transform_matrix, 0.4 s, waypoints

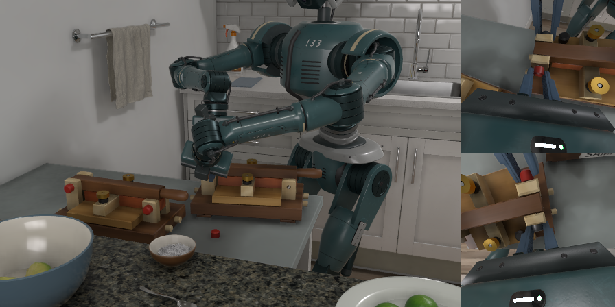R 452 56 102, 17 19 -97, 74 -67 -1, 20. L 520 130 102, -35 -65 -68, -72 65 -25, 19. Base. Camera 1114 1145 543, -52 -79 -31, -83 55 -1
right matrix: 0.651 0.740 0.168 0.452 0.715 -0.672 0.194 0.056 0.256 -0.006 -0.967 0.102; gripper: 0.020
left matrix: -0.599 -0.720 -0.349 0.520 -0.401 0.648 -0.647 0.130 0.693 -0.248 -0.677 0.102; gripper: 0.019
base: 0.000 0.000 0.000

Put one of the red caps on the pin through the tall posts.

right matrix: 0.649 0.740 0.176 0.456 0.710 -0.672 0.209 0.060 0.273 -0.011 -0.962 0.104; gripper: 0.015
left matrix: -0.597 -0.715 -0.363 0.512 -0.390 0.654 -0.648 0.120 0.701 -0.246 -0.669 0.101; gripper: 0.001
